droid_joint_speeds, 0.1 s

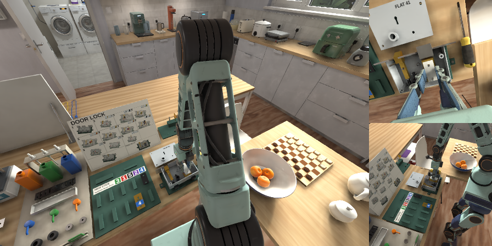R joints 9 35 1 132 -2 13 -14, 370 -52 68, 0 0 -100, 12 -99 0, 29. Torso joints 430. Base. Camera -3 104 771, 67 -27 -69, -37 -93 0

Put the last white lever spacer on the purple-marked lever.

[0.00, 0.01, 0.00, 0.00, 0.00, -0.01, 0.00, 1.00, 0.000, 0.000, 0.000, 0.00]
